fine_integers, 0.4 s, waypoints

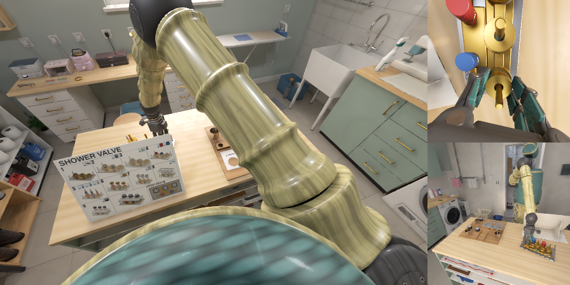R 783 93 928, 0 0 -100, 88 -47 0, 46. Base. Head -16 50. Camera 124 -21 1615, 61 -17 -77, -27 -96 0
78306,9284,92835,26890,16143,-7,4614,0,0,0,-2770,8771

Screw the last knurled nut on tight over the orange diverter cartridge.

78549,9313,93120,26854,16202,-22,5631,1,1,4,-2768,8770
